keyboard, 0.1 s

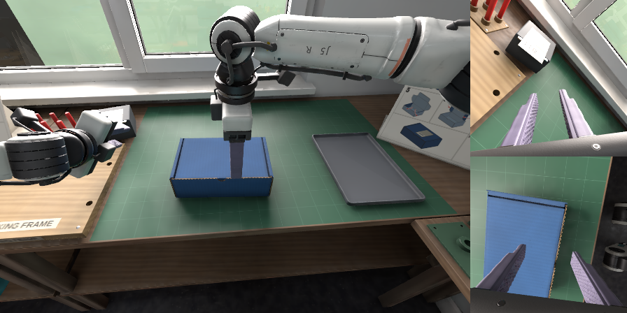R 1 335 349, 0 100 9, 4 9 -100, 80. L -308 341 440, -9 51 85, 52 -71 48, 38. Base. Head -5 43. Camera 1227, 0 69 73, 100 0 0

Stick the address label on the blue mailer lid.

R> d11 r1 w21 i2 x8 L> a15 w5 i1 q4 l6
